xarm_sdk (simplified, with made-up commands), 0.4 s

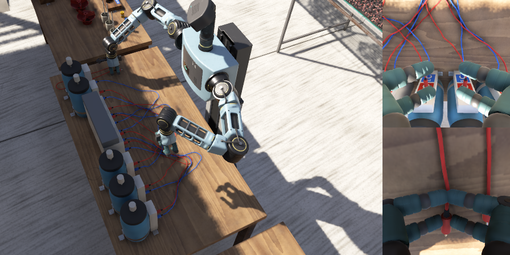R 377 -488 6, 0 0 -100, -15 -99 0, 0, tips 19 -4 107, 19 6 107, -19 11 107, -19 -11 107. L 382 288 244, 0 0 -100, 0 100 0, 26, tips 19 21 109, 19 -21 109, -19 -21 109, -19 21 109. Base. Camera 755 1123 1626, -30 -52 -80, -89 45 5
right.set_servo_cartesian([377.4, -488.0, 6.3, -179.8, 0.0, -8.8])
right.set_gripper_position(0)
right.move_thumb(18.6, -4.0, 107.0)
right.move_index(18.6, 6.5, 107.3)
right.move_middle(-18.6, 11.2, 106.9)
right.move_ring(-18.6, -11.4, 107.1)
left.set_servo_cartesian([382.5, 288.1, 243.6, 179.9, 0.1, -179.9])
left.set_gripper_position(200)
left.move_thumb(18.6, 21.2, 109.2)
left.move_index(18.6, -21.3, 109.4)
left.move_middle(-18.6, -21.1, 109.4)
left.move_ring(-18.6, 21.0, 109.4)
base.move(0.0, 0.0, 0.0)

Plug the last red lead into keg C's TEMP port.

right.set_servo_cartesian([390.0, -470.5, 35.7, -180.2, 0.7, -56.5])
right.move_thumb(18.6, 7.5, 96.2)
right.move_index(18.6, -11.4, 90.2)
right.move_middle(-18.6, -7.1, 90.5)
right.move_ring(-18.6, 7.1, 91.0)
left.set_servo_cartesian([382.5, 288.3, 243.4, 179.9, 0.2, -179.9])
left.set_gripper_position(198)
left.move_thumb(18.6, 20.9, 109.7)
left.move_index(18.6, -22.1, 109.2)
left.move_middle(-18.6, -21.3, 109.6)
left.move_ring(-18.6, 21.3, 109.6)
